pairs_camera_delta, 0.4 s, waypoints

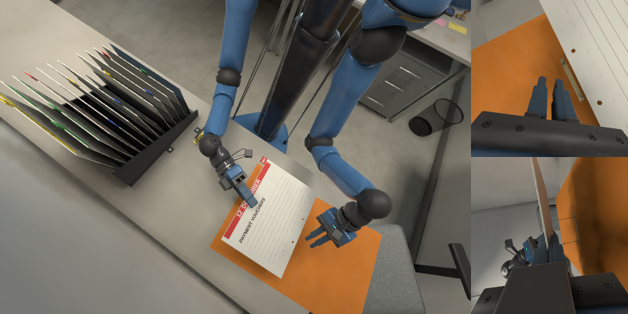R 51 143 656, 59 80 -11, -23 29 93, 6. L 243 263 660, -47 65 59, -45 -76 47, 13. Base. Camera 760, 11 -37 -92

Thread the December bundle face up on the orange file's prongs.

R: position x=-14 y=+0 z=+1 rotation rx=-0.2 ry=+0.2 rz=-0.1 grip=-6 | L: position x=+0 y=+0 z=+0 rotation rx=+0.4 ry=+0.4 rz=+0.4 | base forward=+0 left=-1 turn_left=+0.0
